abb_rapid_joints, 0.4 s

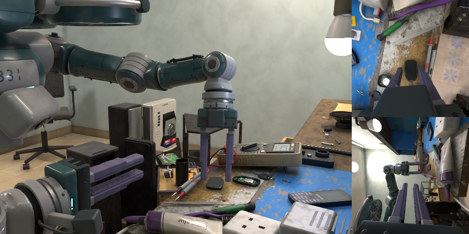R joints 57 32 -64 56 158 -63 172, 448 -31 107, 14 99 0, -5 1 -100, 14. L joints 74 16 -37 34 54 -94 -67, 494 189 24, 9 -25 -96, -96 -28 -2, 39. Torso joints 407. Camera 731 -412 290, -47 85 -22, 87 48 0
T_ROB_R: MoveAbsJ [56.5,32.2,-63.6,55.6,158.1,-63.4,171.7], vmax, fine, tool0;
T_ROB_R: g_MoveTo 14.0;
T_ROB_L: MoveAbsJ [74.0,16.0,-36.6,33.8,54.2,-93.7,-66.9], vmax, fine, tool0;
T_ROB_L: g_MoveTo 39.1;
Set_torso [406.6];

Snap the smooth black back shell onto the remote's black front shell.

T_ROB_L: MoveAbsJ [75.4,15.7,-34.3,27.7,56.6,-92.3,-71.7], vmax, fine, tool0;
